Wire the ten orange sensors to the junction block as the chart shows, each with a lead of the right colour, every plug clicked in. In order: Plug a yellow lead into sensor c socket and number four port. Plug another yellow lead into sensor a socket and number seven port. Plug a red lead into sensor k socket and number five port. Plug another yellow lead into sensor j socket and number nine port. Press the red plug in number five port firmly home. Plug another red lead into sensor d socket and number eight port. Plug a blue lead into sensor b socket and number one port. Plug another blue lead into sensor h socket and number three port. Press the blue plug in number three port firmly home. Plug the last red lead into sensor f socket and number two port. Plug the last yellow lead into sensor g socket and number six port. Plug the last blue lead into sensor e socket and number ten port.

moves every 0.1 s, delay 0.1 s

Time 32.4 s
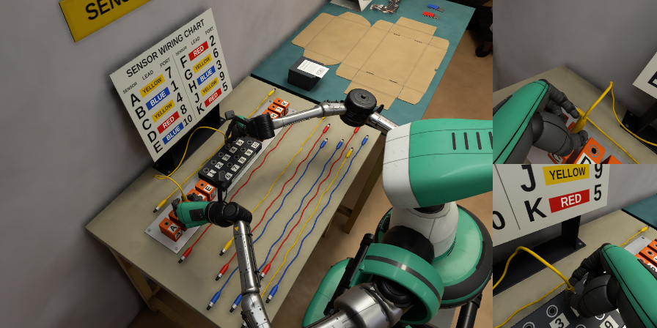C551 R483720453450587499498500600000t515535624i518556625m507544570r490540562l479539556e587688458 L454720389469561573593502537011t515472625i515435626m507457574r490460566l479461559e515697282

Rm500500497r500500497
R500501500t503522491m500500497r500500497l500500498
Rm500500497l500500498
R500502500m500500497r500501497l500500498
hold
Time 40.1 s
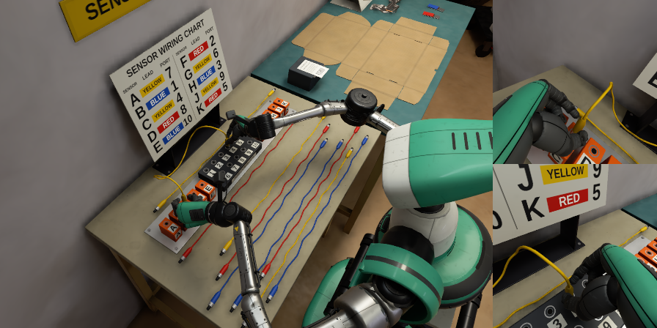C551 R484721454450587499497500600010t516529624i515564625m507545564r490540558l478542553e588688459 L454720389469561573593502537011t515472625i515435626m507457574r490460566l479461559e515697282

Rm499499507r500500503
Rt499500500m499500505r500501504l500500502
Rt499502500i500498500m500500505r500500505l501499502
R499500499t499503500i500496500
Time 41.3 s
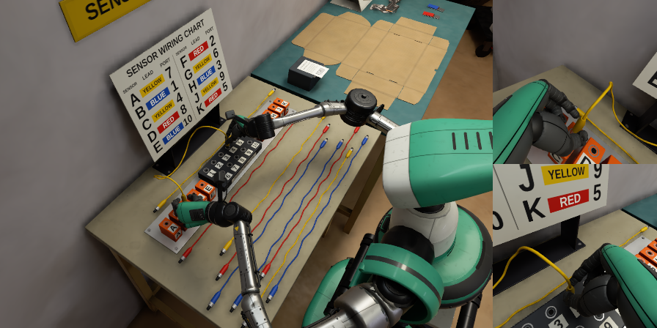C551 R483721454450587499498500600003t515533625i516558626m507543574r490540566l479539559e588688459 L454720389469561573593502537011t515472625i515435626m507457574r490460566l479461559e515697282

R500503499t502523490i504477489l501500497
R500503499m500500497r500500497
R500504500t502523491i504478490m500500497r500500497l501501497
Rm500500497r500500497
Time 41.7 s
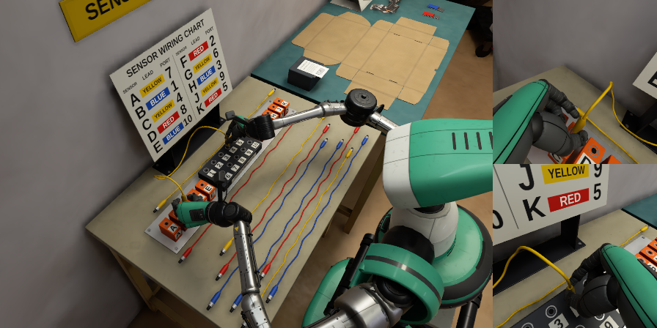C551 R483721454450587499498500600000t516535623i518556625m507544570r490540563l479539556e587688459 L454720389469561573593502537011t515472625i515435626m507457574r490460566l479461559e515697282

R500505500m500500497r500500497l500500498
Rm500500497r500500497l500500498
hold
Rm500500497r500501498l500501498
hold
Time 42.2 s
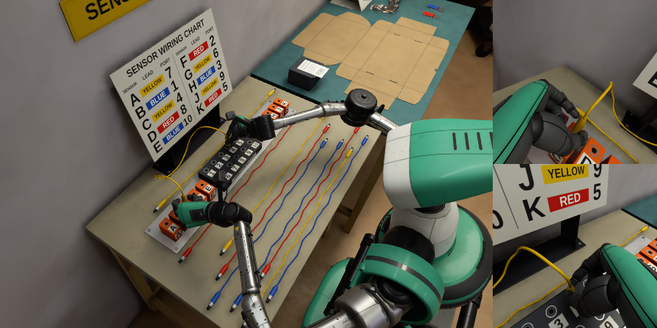C551 R483721454450586499498500600000t515535624i516556625m507544565r490540558l479540552e588688459 L454720389469561573593502537011t515472625i515435626m507457574r490460566l479461559e515697282

Rt503526489i505475488m500501498l500501499
R500505501t503528487i505473486m500501498r499501499l500501499
R500506502i505472486
R500507502i505472486r500501499l500501499
R500508502r500501499
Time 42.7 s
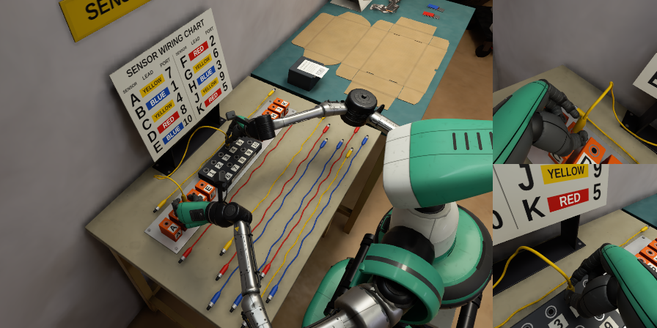C551 R483721454450586499497500600000t516536623i517556625m507545563r490541557l478541551e588688459 L454720389469561574593502537011t515472625i515435626m507457574r490460566l479461559e515697282

R500509501t503527488i505471485
R500510501
R500510501
R499511501
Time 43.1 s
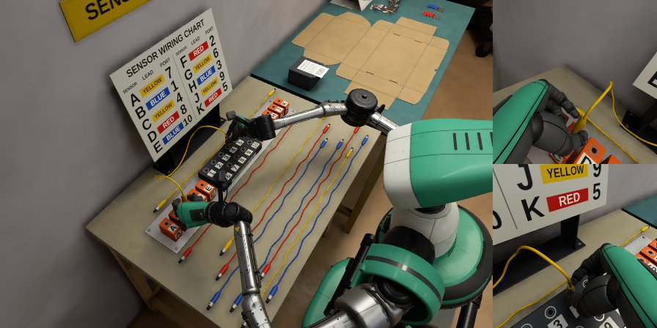C551 R484721454449586499498500600000t516536623i516556625m507545563r490542556l478542551e588689459 L454720389469560574593502537011t515472625i515435626m507457574r490460566l479461559e515697282

R499512501
R499513501
R499511500
R499512500
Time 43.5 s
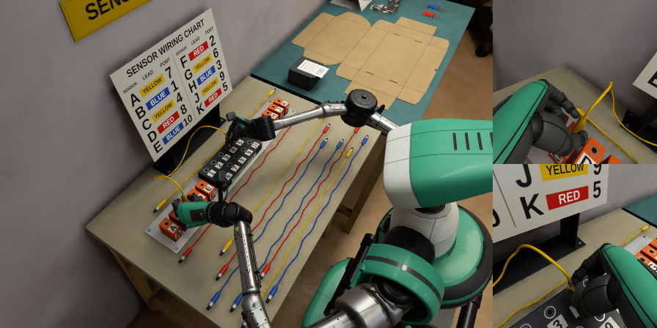C551 R483722454449586499498500600000t516536623i516556625m507545563r490542556l478542551e588689459 L454720389469561574593502537011t515472625i515435626m507457574r490460566l479461559e515697282

R499513500
R499514500
R499515500
hold
R498516500
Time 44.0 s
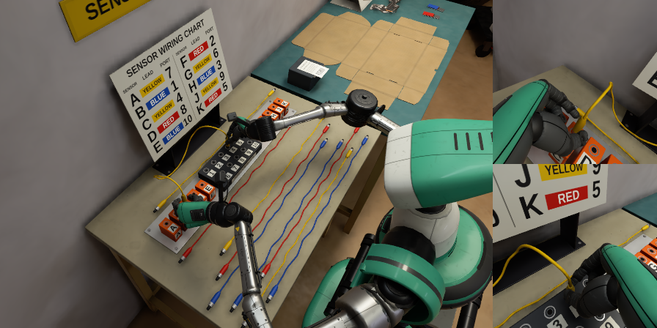C551 R484722454448586499498499600000t516536623i516556625m507545563r490542556l478542551e588689459 L454720389469560574593502537011t515472625i515435626m507457574r490460566l479461559e515697282

R498515500
R498510500
R499505499
R498501498
R498499498
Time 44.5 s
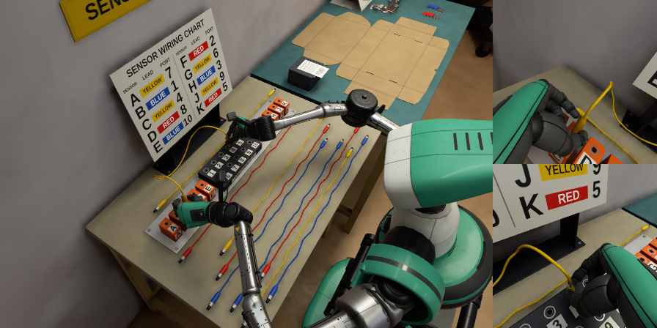C551 R484722454449586499498500600000t516536623i516556625m507545563r490542556l478542551e588689459 L454720389469561573593502537011t515472625i515435626m507457574r490460566l479461559e515697282

R499499498
hold
hold
R500500499t503521492i504477490r500501500 L503494493
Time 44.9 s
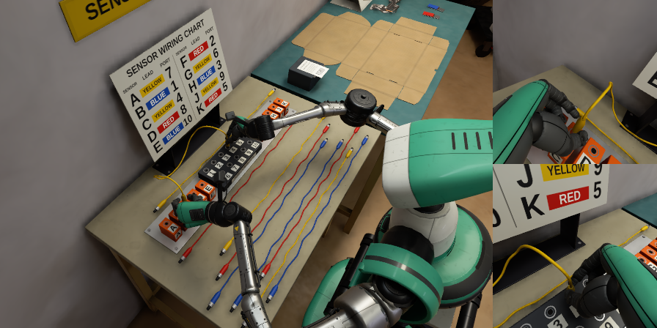C551 R483722454450587499498500600000t515536623i516556625m507545563r490542556l478542551e588689459 L454720390469561573593502537011t515472625i515435626m507457574r490460566l479461559e515697282

R500501500t501507498i501492497 L507487485
Rt500499500i499500500r500499500 L510477478
Rt500499500i499501500r500499500 L510469476
Rt500498500i500501500 L508458479
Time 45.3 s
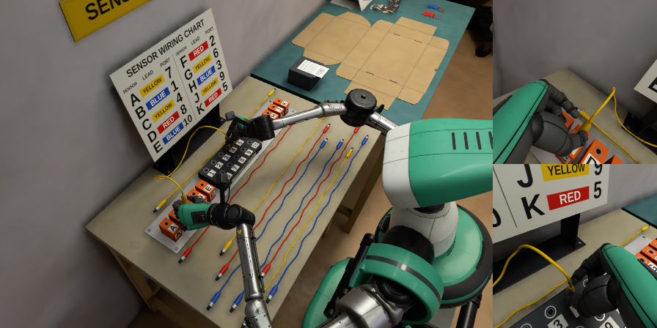C551 R483722454450587499498500600002t515534624i516558626m507545563r490542556l478542551e588689459 L457713383469560573593502537011t515472625i515435626m507457574r490460566l479461559e519695275

R502499500t500498500i500501500 L506454485497501500500
R508492501t500495500i499505499m500500502r500500501l500499501 L501462494492504501500
R514483501i499506499r500498503 L496476501486506501500e493488512
R520471501m500499507r500499505l501498505 L492489506483507502500e491487516
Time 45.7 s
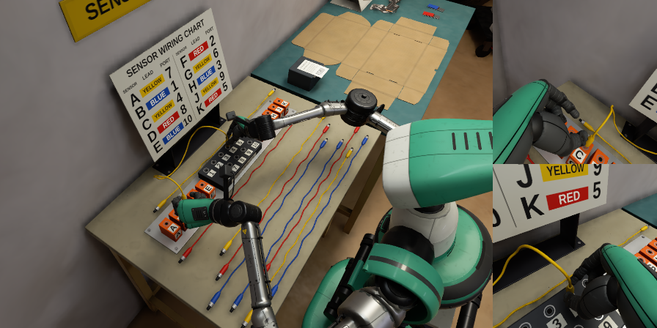C551 R485720454450587499497500600007t515531624i515562625m507545564r490541557l478541551e590687461 L458697378471565570594505534011t515472625i515435626m507457574r490460566l479461559e519691275

R522461500t500499501i500502500m500499504l501499504 L491496509482507502500e490490518
R520452502m499499506r500500503 L491501509482507502500
R516449506501498498500m499500505r500500502l501499503 L491501509482507502500
R515460516504495493500m499500505r500500502 L491501509482507502500
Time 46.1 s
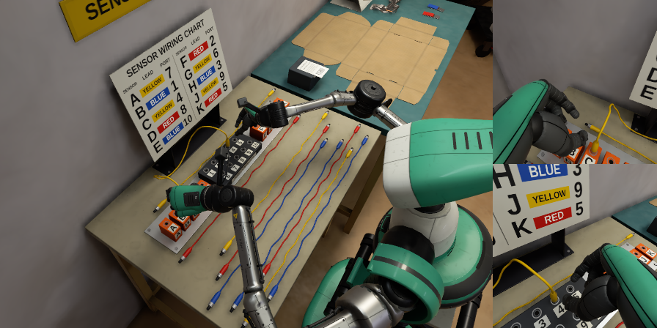C551 R493704455450587499497500600010t515529624i515565625m506543570r490540562l479540555e595680463 L455696381476580554597514522011t515472625i515435626m507457574r490460566l479461559e515687283

R514477528507492488500m500500502r500500502l500499502 L491501510482507502500
R513492535508490485500m500500502r500500502l500500502 L491501511482507502500
R512498537508489485500r500500502 L491501511482507502500
R512501536508488485500r500500502 L492501510483508502500
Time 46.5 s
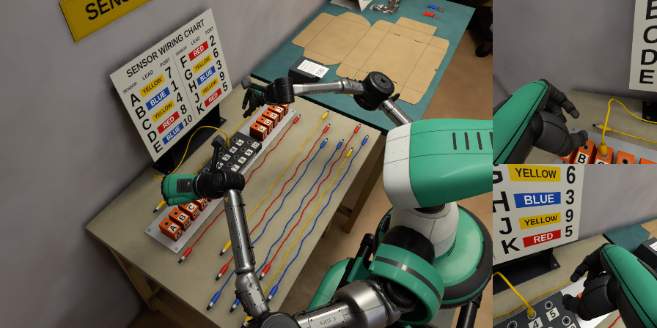C551 R499695464462593501487493599010t515529624i515565625m506543574r490540564l479539558e598676465 L451697384478590537598520509011t515472625i515435626m507457574r490460566l479461559e513685290

R512502536508488485500 L492501509483507502500
R511502535508489485500 L492501509483507502500
R511502536509489485500 L492501510482507502500e497488525
R511503536509489485500 L492501511482507502500
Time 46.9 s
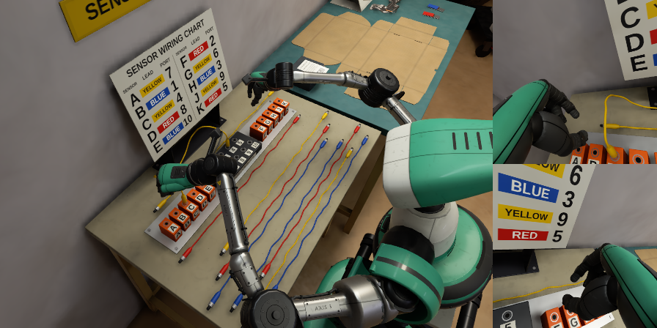C551 R505696481485598508467487593010t515529624i515565625m506543574r490540566l479539559e603674467 L447698387479597514597522491011t515472625i515435626m507457574r490460566l479461559e510681302

R512502536509489485500 L492501510482507502500
R512502535508489485500 L492502510483508502500
R512502535508489485500 L492502510483508503500
R512503535508489485500 L492502510482507503500
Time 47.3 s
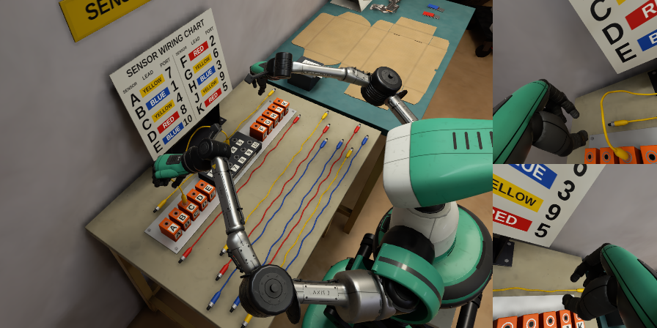C551 R510697496504598518449486585010t515529624i515565625m506543574r490540566l479539559e604674468 L444699390477597492595520475011t515472625i515435626m507457574r490460566l479461559e509677312

R512503535509489486500 L492502510482507502500
R512503535509488486500 L492502510482507502500
R512504535509488485500 L492504510483508502500
R513510536508489485500 L492510510483508503500
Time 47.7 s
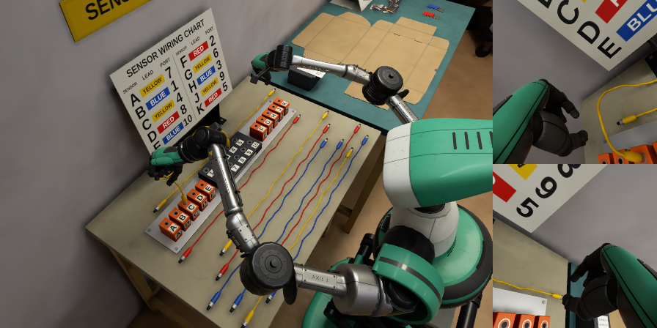C551 R515698511519593532433489574010t515529624i515565625m506543574r490540566l479539559e605674469 L440700394473591470591514461011t515472625i515435626m507457574r490460566l479461559e510676323

R513518535508489486500 L492518510483507502500
R512531534507491487500 L492532510484506502500e502507521
R510541530506492490500 L492542510486506502500
R509546524504494492500 L493547507489505502500
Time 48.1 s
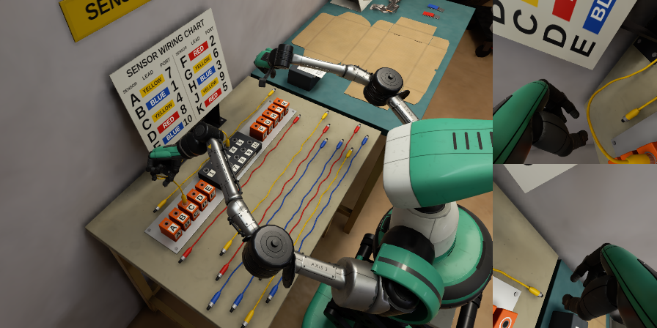C551 R521707526532584545422496563010t515529624i515565625m506543574r490540566l479539559e607679472 L437709397467582453586506450011t515472625i515435626m507457574r490460566l479461559e511679332

R507542519503496495500 L494543506492504501500
R505536514503497497500 L496536504495503501500t500499500
R504531511502497498500 L497531503496502501500
R504524508501498498500 L498524502497501501500
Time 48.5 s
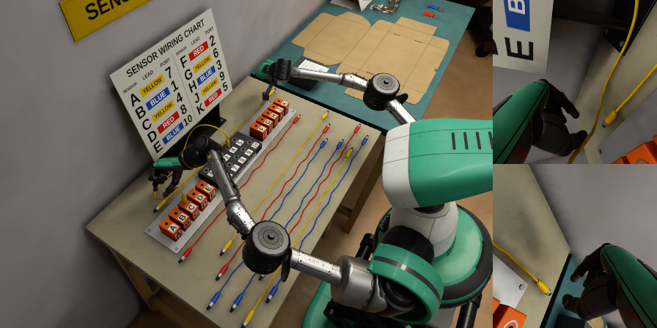C551 R523724534535579550419499558010t515529624i515565625m506543574r490540566l479539559e609686474 L434725399463576446584501445010t515471625i515435626m507457574r490460566l479461559e510686335

R503518507501499498500 L498517502497501500500
R502509504 L499509501
hold
hold
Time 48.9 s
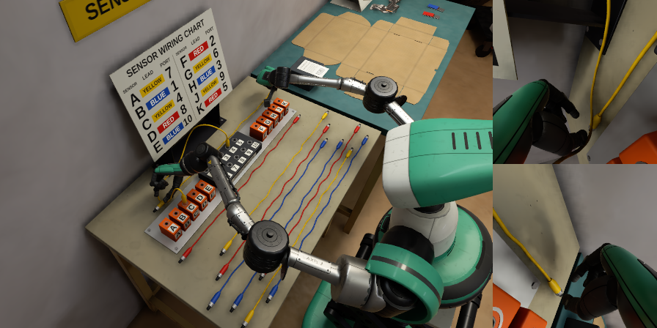C551 R524730536536578552418500557010t515529624i515565625m506543574r490540566l479539559e609688474 L434732400463574443583499444010t515471625i515435626m507457574r490460566l479461559e511688337

hold
Lt500501500
R500500500
hold
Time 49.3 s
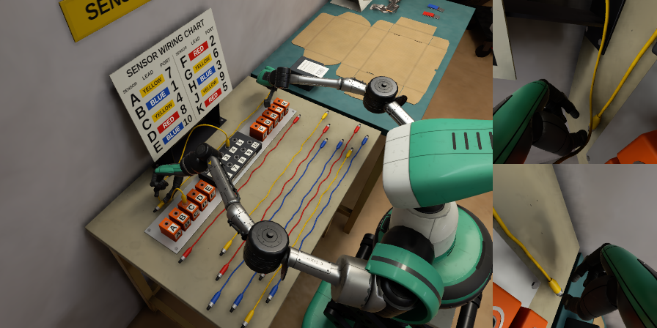C551 R524730536536578552418500557010t515529624i515565625m506543574r490540566l479539559e609688474 L434732400463574444583500444010t515471625i515435626m507457574r490460566l479461559e511688337

hold
R500502499 L497500496
R500504500 L493502491
R500506500 L491503488500501500500e498497490
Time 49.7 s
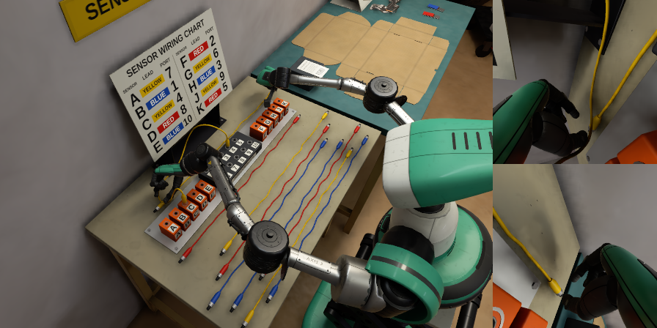C551 R524731536536578552418500557010t515529624i515565625m506543574r490540566l479539559e609688474 L433732399463574444583500444011t515472625i515435626m507457574r490460566l479461559e510688336

R500506500 L491504489t500499499
R500505499 L493506491
R500505499 L495510495
R500505500 L499510500t501500500
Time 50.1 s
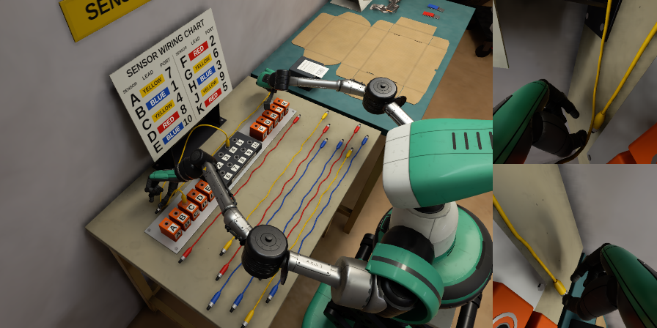C551 R524733536536578552418500557010t515529624i515565625m506543574r490540566l479539559e608689474 L430734395462574444582499443010t515471624i515435626m507457574r490460566l479461559e510688334

R500506500 L502509505
R500506500 L506506510
R500506500 L508503512
R500505500 L508501512t501500501
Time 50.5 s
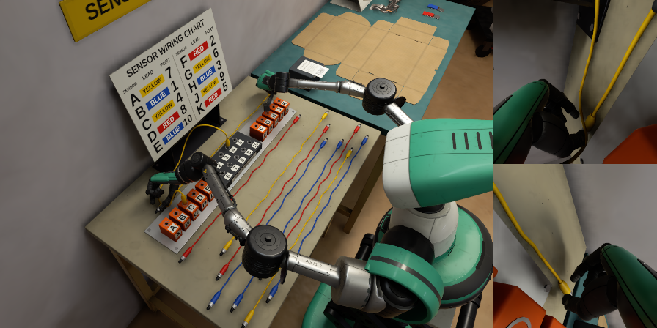C551 R524736536536578552418500557010t515529624i515565625m506543574r490540566l479539559e608690474 L431737397462574444582499443010t515471624i515435626m507457574r490460566l479461559e510690336

R500505500 L507501511
R500504499 L503502509
R500504500 L498503505
R500503500 L496506502
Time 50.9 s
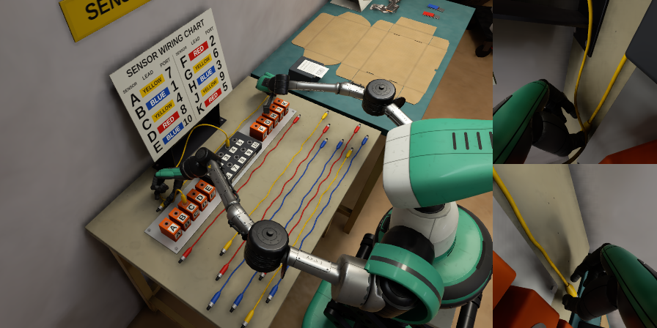C551 R524737536536578552418500557010t515529624i515565625m506543574r490540566l479539559e608690474 L433738401462574444583500444011t514472625i515435626m507457574r490460566l479461559e511690339

L497508499t503498500
L498507498t504498500
Lt506497500
Rt501499500 Lt507497500
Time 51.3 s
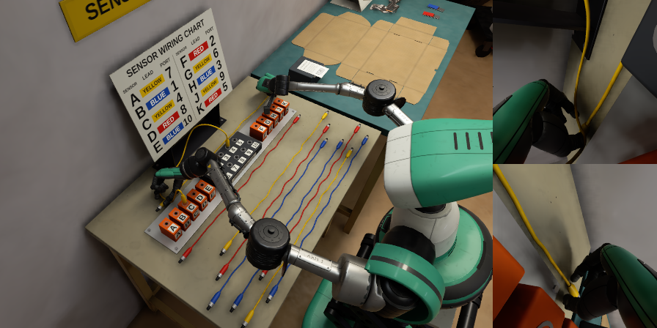C551 R525738536536578552418500557010t514529624i515565625m506543574r490540566l479539559e608691474 L432738401462574444582500443012t511473625i515435626m507457574r490460566l479461559e511691341

Lt508496500
Lt508496499
R499501500 Lt507496499
Rt502500500
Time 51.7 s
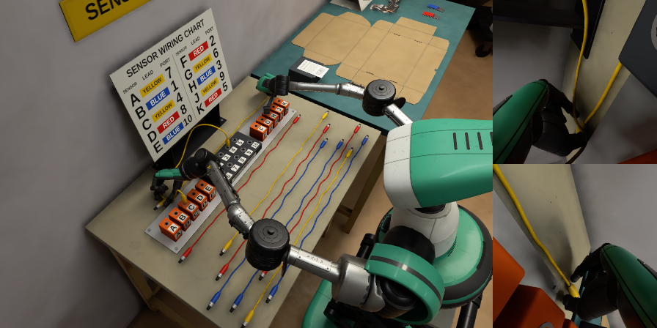C551 R524738536536578552418500557010t514528624i515565625m506543574r490540566l479539559e608691474 L432739401462574444583499444011t516471624i515435626m507457574r490460566l479461559e511692340

Rt501504499i500497499m500500499 Li500501499
Rt502508498i501493498m500500497r500500497l500501498
Rt502510498i501492498l501500497
Ri501494498m500500497r500500497l501500497 L499499499t503497500
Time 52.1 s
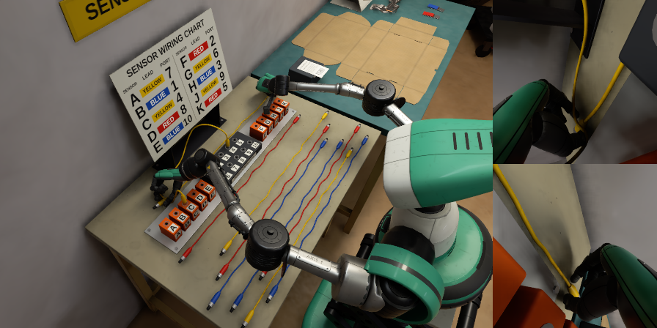C551 R524738536536578552418500557006t514532623i516562624m506543573r490540565l479539559e608691474 L432739401462574444582499443010t516471624i515436625m507457574r490460566l479461559e511692340

Rt501503500i500498500m500500497r500500497l501500498 L499496498500501500500t501497500i501501500
Rt500498501i499502501m500500497r500500497l500500498 L497496496500503500500t499494499i501505499m500500498r500500498l500500499
Rm500500497l500501498 L495499494500505501500t499492498i501508498m500500497r500500497l500500497
Rm500501498r499501499 L495503494500505501500t498503500i499498500m500500501r500500501l500500501
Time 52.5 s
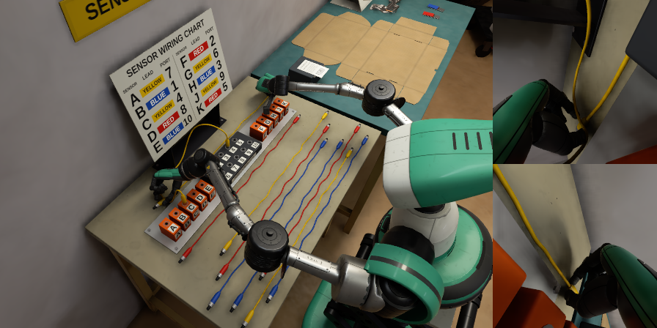C551 R524738536536578552418500557001t515535623i516560624m506543569r490540561l479539555e608691474 L431738400461574445581499441005t516467624i516439624m507457573r490460565l479461559e510691337

Rm500500501r499501500l500501501 L496505495500503500500t499506501i499495501r500500502
Rt501496501i500503501m500500502r500501502l500500502 L498504497500502500500t499508502l500500502
Rm500500503l500499502
Rr500500502l500499502 L500500500
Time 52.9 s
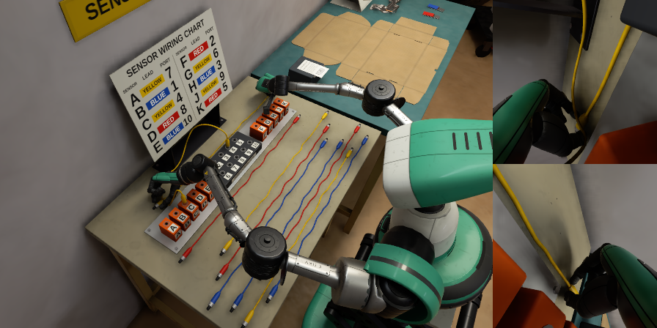C551 R524738536536578552418500557004t514533624i516561624m506543569r490541562l479540556e608691474 L430740398458573447578500438011t514473625i515436625m507457574r490460566l478461560e510691334

Rt500497500i499503500m500500503r500500502l500500502
Rl500500502 Lt501499499
Rr500500502
Rt501502500i500499500m500500501 Lt502495499
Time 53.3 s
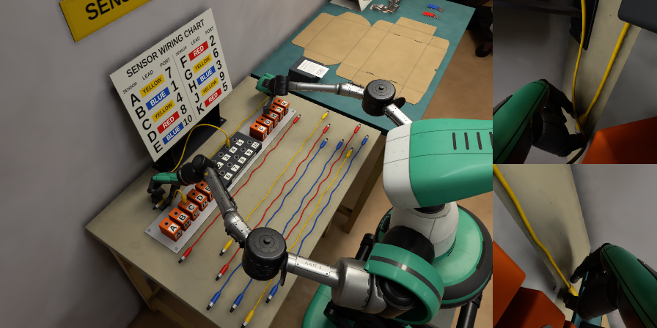C551 R524738536536578552418500557007t514531624i515563624m506543572r490541564l478539558e608691474 L430740398458573447578500438012t514473625i515436625m507457575r490460566l478461560e510691334

Rt502508499i501493499 Lt501494500i500503501
Rt502515496i502486496m500500497r500500497l501500498
Rt503520493i503481493 Lt500496500i500505500
Ri503484494m500500497r500500497l501501497 Lt501495500i501507500
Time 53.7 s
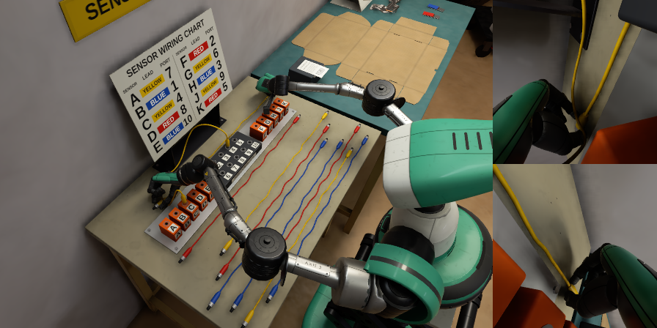C551 R524738536536578552418500557000t515536623i516559624m507543571r490541563l479539557e608691474 L430739398458573447578500438006t515469625i515438626m507457575r490460566l478461560e510691334

Rm500500497r500500497 Lt501495500i501506500
Rm500500497l500500498 L500501500t500499500i500502500
Ri502484494m500500497r500500497l500500498 Lt501490497i502511496m500500499r500500499l501500499
Rm500500497l500500498 Lt502482494i503519493m500500497r500500497l501500497
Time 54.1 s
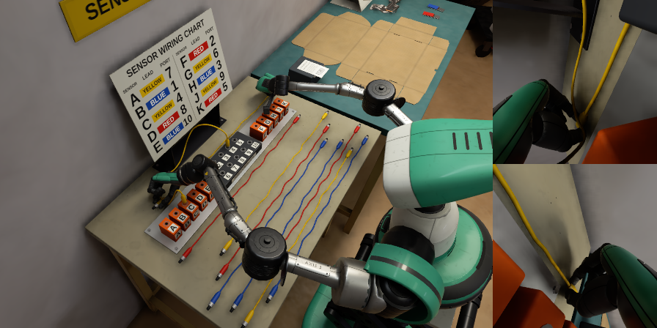C551 R524738536536578552418500557000t515537623i516558624m507544567r490541560l479540554e608691474 L430739398458573447578500438003t514467625i516441626m507457574r490460566l478461560e510691334

Rt503516494i503483493m500500497r500501497l500501498 Lt503476491i505525490
Lm500500497r500500497l501500497
Rt503517494m500501498l500501498 Lm500500497r500500497l501500497
Rr499501499 Lm500500497r500500497
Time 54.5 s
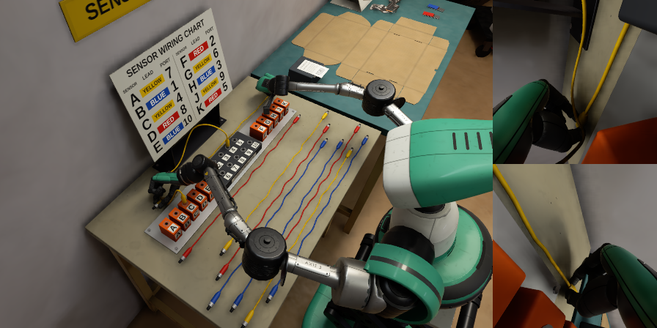C551 R524738536536578552418500557000t514537623i516558624m507544564r490541557l479541552e608691474 L430739398458573447578500438001t514465624i516443626m507456571r490460563l479461556e510691334

Lm500500497r500500497l500500498
hold
Lm500500497r500499497l500500498
R497500500 L497500497
R494500499 L494499495m500500497l500499498
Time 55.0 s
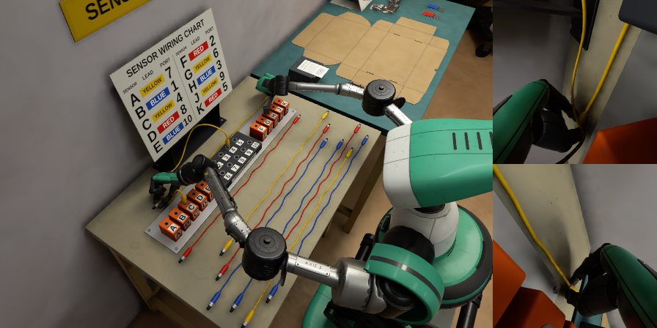C551 R524738536536578552418500557000t514537623i516558624m507545563r490542556l478541551e608691474 L430739398458573447578500438001t514465625i516443626m507456566r491459558l479461553e510691334

R491499498 L492499492500499500500t503478492i504522491m500500497r499499498
R490499496t503512496i502488496r500501499 L491499492500498500500t502484495i503516494l500499499
R490499496t502505498i501494498l500501500 L491500491500496500500t502488497i502512496m500499498l500499499
R491500495 L491501491500495500500r500498499
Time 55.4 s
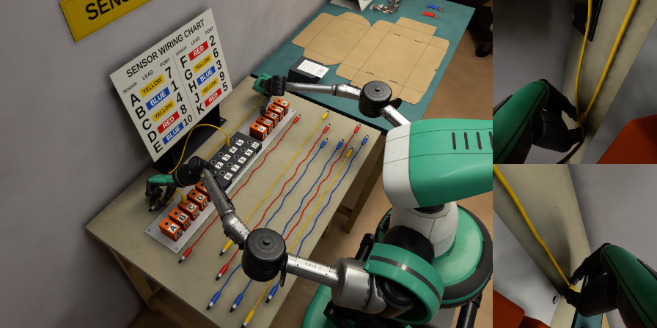C551 R520738534536578552418500557000t515537623i516558624m507545563r490543556l478542551e604691472 L426739395459573446580500440002t515466625i516443626m507456563r490458556l478459551e510692334

R492500495 L492501492500495500500l500499500
R493500496 L493501493500496500500t501486496i502513495
R496500498 L495501495500497500500t502484495i503515494
Rt500508498 Lt502482494i503517493
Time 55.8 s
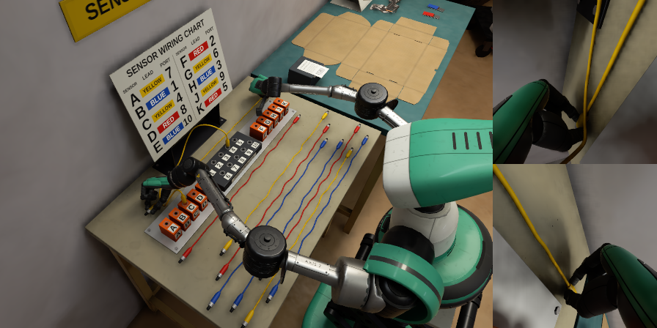C551 R517738533536578552418500557001t516536623i516558624m507545563r490543556l478542551e601691470 L424739393463574443583500445002t515466625i516443626m507455562r490457556l478458551e510692337

Rt500510497i501491497 L499501498t502480493i503519493
Rt501512496i502489496 Lt502477491i503521491
Rt501511497i502490497 Lt502480493i504519492
Rt500504499i500496499 Lt500492498i500508497
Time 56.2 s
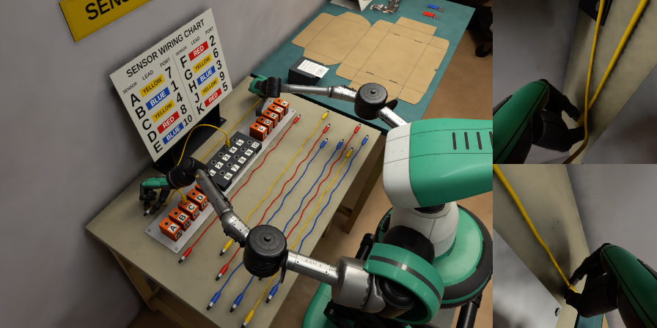C551 R517738532536578552418500557000t515536623i516558624m507545563r490543556l478542551e601691470 L423739392463573443584500445001t515465625i520443626m507455562r490457556l478458551e510692337

Rt500499500i499500500 Lt500502500i495500499
Rt500498500i500501500 L500504500t500502500i495499499
Rt500498500i500502500 Lt500502500i498499500
Ri500502500 Lt500502500i499498500
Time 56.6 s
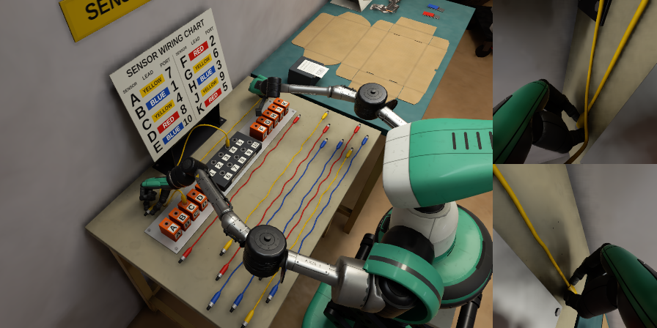C551 R517738533536578552418500557003t515534624i516560625m507545563r490543556l478542551e601691470 L424739392463573443584500445005t515468625i516441626m507455562r490457556l478458551e510693337

Rt500499500 Lt500504500i499495500m500500501
Lt500506500i499493500m500500502r500501502l500501501
Lt500503500i499495500m500501507r500502506l501502505
Li500498500m500503506r500502504l500501504
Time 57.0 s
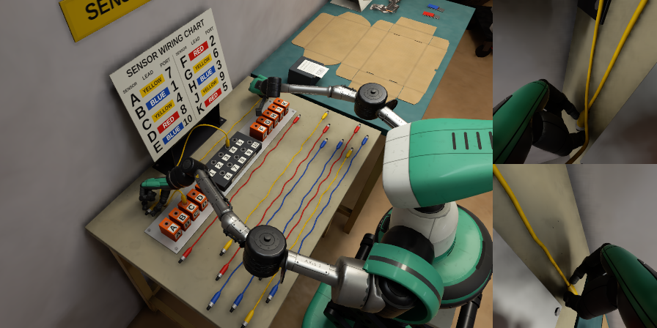C551 R517738533536578552418500557004t515533624i516561625m507545563r490543556l478542551e601691470 L424739392463573443584500445013t515473625i515435626m507456565r490458558l478460553e510693337

Lt500499500m499501507r500502506l501502504
Lm499500505r500501505l501502503
R500499499 Ll501501503
R500498500500501500500 L502499502500501500500r500500502
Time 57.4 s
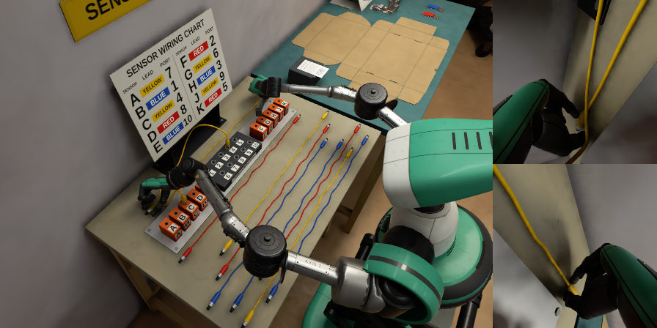C551 R517738533536578552418500557004t515533624i516561625m507545563r490543556l478542551e601691470 L424739392463574443584500445012t515473625i515435626m506457573r490460565l479462558e510693337

R501498502t500499500m500500501r500499501l500500501 L504499505500502500500m500499502r500500501
R502499503500501500500t500497500i500502500m500500504r500498504l501498503 L506498507500503500500l500499501
R502501503500501500500t500497501i499503501m500499504l501498506 L507499507500504501500t501499500e499495497
R502502502m499499508r500499506l500499503 L506500506
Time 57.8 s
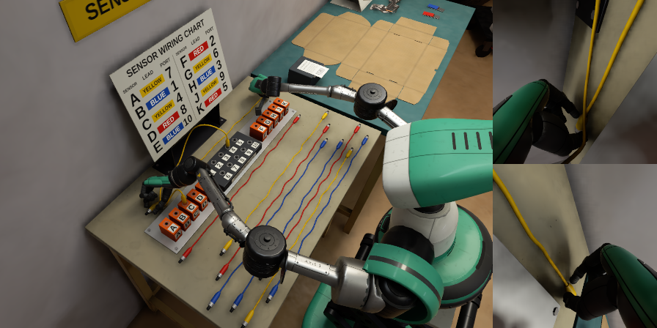C551 R517738533537578551418500558007t515531624i516562625m507544565r490541558l478541553e601691470 L425739394461573444582499443012t515472625i515435626m506456574r490460566l479461559e510692336

R501502501t500498501l501498503 L505502505
Rt500499500m500501504r500499504l501498503
Rm500500502r500500502l501499503
Rt501499500m500500502r500500502 Lt501500499
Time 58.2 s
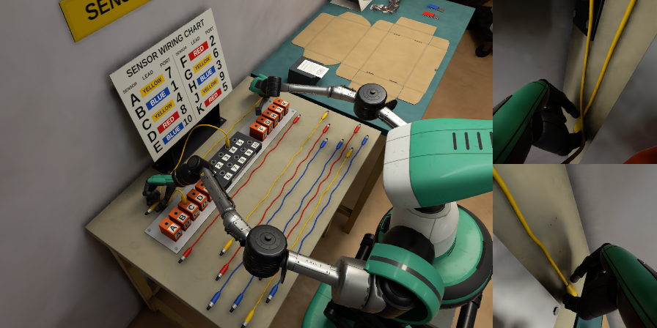C551 R518738534537578551419500558009t515530624i515564626m506543573r490540565l479539559e600691470 L427740396460573445581500441011t514471624i515435626m506456575r490460566l479461559e510691336

hold
Rt501498500 Li500501499
Ri500500499
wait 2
Rt501503501i500498501r500500501l500500501 Lt501494499i501506499m500500499r500500499
Lt502487496i502513496m500500497r500500497l500500497
